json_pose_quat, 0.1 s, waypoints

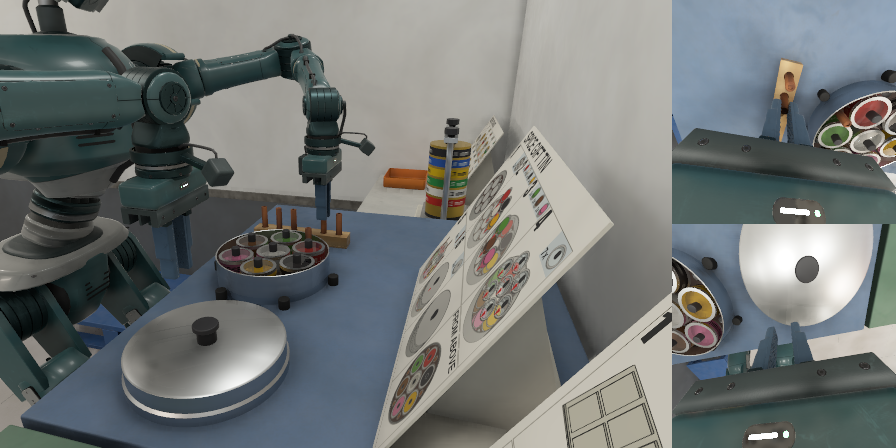R 347 -199 111, -1 0 -100, 1 -100 0, 20. L 438 158 68, 0 0 -100, -1 -100 0, 10. Base. Camera 676 -642 365, -24 90 -36, 97 26 0
{"right": {"position": [0.347, -0.199, 0.111], "rotation": [0.001, 1.000, 0.005, -0.004], "gripper": 0.020}, "left": {"position": [0.438, 0.158, 0.068], "rotation": [0.001, 1.000, -0.006, 0.000], "gripper": 0.010}, "base": [0.000, 0.000, 0.000]}

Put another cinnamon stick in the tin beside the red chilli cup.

{"right": {"rotation": [0.000, 1.000, 0.000, 0.000]}, "left": {"position": [0.438, 0.157, 0.078], "rotation": [0.003, 1.000, -0.007, 0.006], "gripper": 0.001}}
